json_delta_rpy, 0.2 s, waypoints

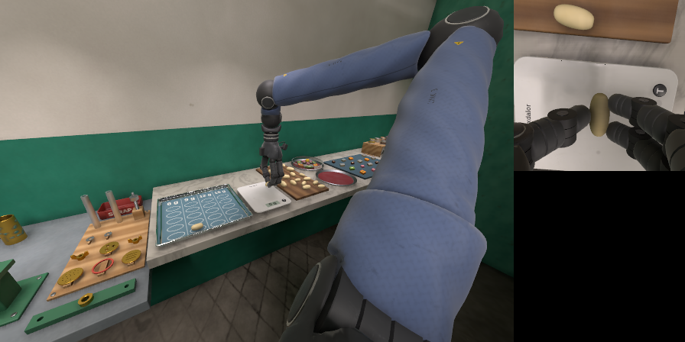R 431 -676 81, -1 -1 -100, -89 46 0, 15, tips 0 -20 177, 15 18 178, -15 18 178. Base. Head -56 22. Camera 103 -84 406, 52 -77 -38, -83 -56 0

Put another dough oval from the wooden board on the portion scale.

{"arm": {"position": {"x": 24.9, "y": 22.3, "z": -34.1}, "rotation": {"roll": 0.2, "pitch": -0.5, "yaw": 0.9}, "grip": 0.00, "thumb": {"thumb_x": 0.0, "thumb_y": 3.0, "thumb_z": -1.7}, "index": {"index_x": 0.0, "index_y": -3.4, "index_z": -0.5}, "middle": {"middle_x": 0.0, "middle_y": -2.1, "middle_z": -0.8}}, "base": {"forward": 0.2, "left": 0.7, "turn_left": 0.0}}
